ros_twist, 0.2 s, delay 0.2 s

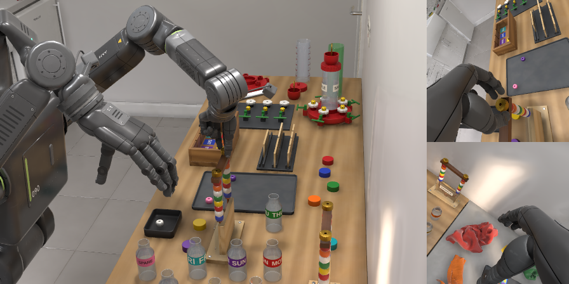R 437 -304 432, 0 0 -100, 100 0 0, 96, tips 15 -12 123, 21 106 124, 4 106 125, -13 107 122, -28 104 102. L 488 165 246, 0 0 -100, 41 -91 0, 29, tips 15 -25 124, 24 -69 126, 6 -69 125, -10 -40 66, -22 -39 59. Base. Camera 745 -1081 914, -20 87 -46, 98 20 -5

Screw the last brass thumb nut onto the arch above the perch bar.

right_twist: {linear: {x: -0.003, y: 0.000, z: 0.001}, angular: {x: 0.00, y: 0.00, z: 0.00}}
right_gripper: {position: 0.096}
right_thumb: {thumb_x: 0.000, thumb_y: 0.000, thumb_z: 0.000}
right_index: {index_x: 0.000, index_y: 0.000, index_z: 0.000}
right_middle: {middle_x: 0.000, middle_y: 0.000, middle_z: 0.000}
right_ring: {ring_x: 0.000, ring_y: 0.000, ring_z: 0.000}
right_little: {little_x: 0.000, little_y: 0.000, little_z: 0.000}
left_twist: {linear: {x: -0.004, y: 0.000, z: 0.003}, angular: {x: 0.00, y: 0.00, z: 0.00}}
left_gripper: {position: 0.029}
left_thumb: {thumb_x: 0.000, thumb_y: 0.000, thumb_z: 0.000}
left_index: {index_x: 0.000, index_y: 0.000, index_z: 0.000}
left_middle: {middle_x: 0.000, middle_y: 0.000, middle_z: 0.000}
left_ring: {ring_x: 0.000, ring_y: 0.000, ring_z: 0.000}
left_little: {little_x: 0.000, little_y: 0.000, little_z: 0.000}
cmd_vel: {linear: {x: 0.000, y: 0.000}, angular: {z: 0.00}}
